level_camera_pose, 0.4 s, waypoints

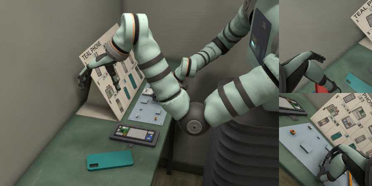R 104 684 1075, 0 100 0, -96 0 27, 17, tips 14 19 91, 14 60 92, 6 36 62. L -106 411 730, 0 100 0, 99 0 -11, 81, tips 13 10 103, 18 -89 104, 3 -90 105. Base. Camera 695, 1 51 86, 100 -1 0
R526671519500600500404500527017t500500500i500500500m500500500 L474603432500600500599500489081t500500500i500500500m500500500 B500500500

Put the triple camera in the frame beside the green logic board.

R526671519500600502404500527010t501504500i501493500
